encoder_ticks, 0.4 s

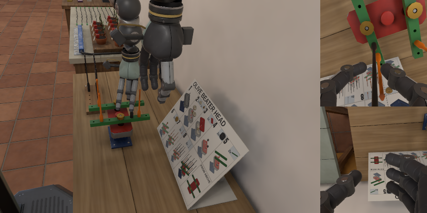R joints 135 52 -134 105 -76 24 46, 502 -357 478, 0 1 -100, 0 100 1, 34, tips 0 -26 145, 23 25 147, 0 26 147, -23 25 147. L joints 91 0 -115 80 -66 4 56, 510 -41 256, 2 0 -100, 42 91 1, 19, tips 0 19 145, 23 -101 130, 0 -17 147, -23 -102 130. Torso joints 929. Base. Camera 356 -762 746, 29 76 -59, 95 -30 8
3579,2635,518,3248,1182,2316,2575,34,0,-26,145,23,25,147,0,26,147,-23,25,147,3084,2047,745,2959,1300,2095,2685,19,0,19,145,23,-101,130,0,-17,147,-23,-102,130,929,0,0,2048

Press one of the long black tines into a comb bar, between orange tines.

3578,2632,517,3240,1182,2319,2571,34,0,-26,145,23,26,147,0,26,147,-23,24,147,3084,2043,745,2949,1294,2106,2680,19,0,19,145,23,-102,129,0,-18,147,-23,-102,130,928,0,0,2048
